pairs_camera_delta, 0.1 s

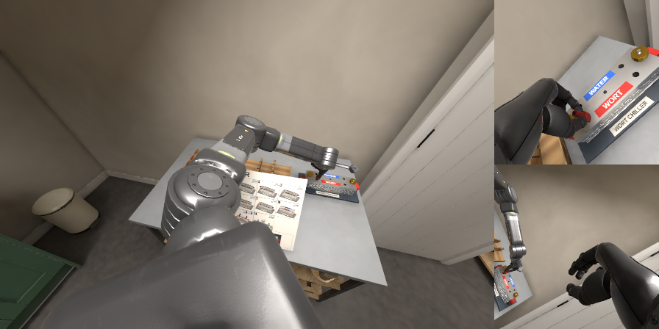R 461 29 139, 15 7 99, -41 -91 13, 14, tips 15 32 124, 24 61 126, 6 61 125, -10 40 66, -21 39 60. L 348 48 797, 0 69 73, -45 65 -61, 0, tips 18 -37 124, 18 -58 126, 6 -45 63, -10 -43 56, -22 -42 51. Base. Head 67 44. Camera 702, 0 -71 -70

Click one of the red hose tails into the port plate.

R: position x=+0 y=+0 z=+0 rotation rx=+0.0 ry=+0.1 rz=-0.1 thumb thumb_x=+0 thumb_y=+0 thumb_z=+0 ring ring_x=+0 ring_y=+0 ring_z=+0 little little_x=+0 little_y=+0 little_z=+0 | L: position x=-1 y=-1 z=+0 rotation rx=-0.1 ry=-0.4 rz=+0.4 thumb thumb_x=+1 thumb_y=-16 thumb_z=-6 index index_x=+1 index_y=+16 index_z=-6 middle middle_x=+0 middle_y=+0 middle_z=+0 ring ring_x=+0 ring_y=+0 ring_z=+0 little little_x=+1 little_y=+1 little_z=+0 | base forward=+0 left=+0 turn_left=+0.0
